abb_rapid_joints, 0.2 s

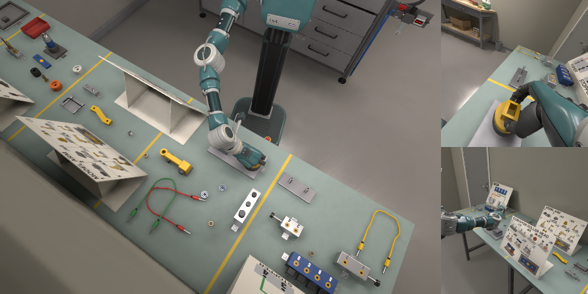R joints 69 9 -69 42 104 -73 -47, 619 62 87, -33 10 -94, 26 97 2, 37, tips 16 20 124, 24 71 126, 7 71 126, -10 43 56, -22 42 51. Torso joints 762. Base. Camera 1098 75 1076, -43 -14 -89, -32 95 0
MoveAbsJ [69.1,9.3,-68.8,41.5,104.4,-73.1,-47.0], vmax, fine, tool0;
g_MoveTo 36.7;
Set_thumb [15.6,19.5,124.4];
Set_index [24.1,71.4,125.5];
Set_middle [6.6,71.2,125.7];
Set_ring [-10.4,43.1,56.1];
Set_little [-22.1,41.8,50.8];
Set_torso [761.6];
Set_base [0.0,0.0,0.0];

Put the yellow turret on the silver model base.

g_MoveTo 42.7;
Set_thumb [15.6,15.5,124.4];
Set_index [24.1,75.9,125.5];
Set_middle [6.6,75.7,125.7];
Set_ring [-10.5,42.7,57.0];
Set_little [-21.5,41.4,51.7];
Set_base [0.0,0.2,0.0];
